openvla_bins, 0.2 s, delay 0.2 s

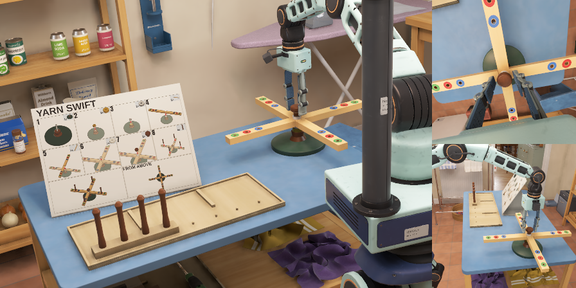R 244 -117 2002, 10 91 41, -49 -31 81, 49. Camera 1677, -9 -91 -40

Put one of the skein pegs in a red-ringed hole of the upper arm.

127 118 123 128 128 128 92
